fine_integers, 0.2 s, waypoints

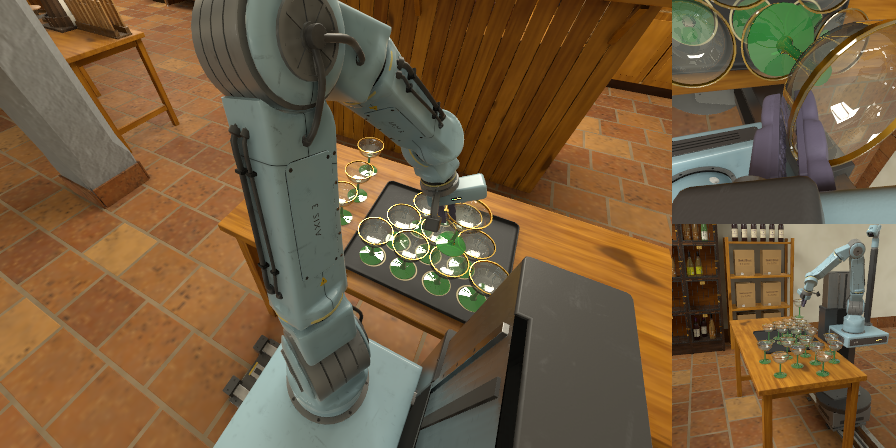R -33 -351 248, -36 -13 -92, -87 -32 38, 7. Base. Camera -23 117 705, 31 -57 -76, -88 -48 0
-3342,-35110,24839,22995,-16036,-3300,713,0,0,0

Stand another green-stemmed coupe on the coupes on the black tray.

-7484,-35751,24514,22933,-16002,-3351,0,-3,0,0
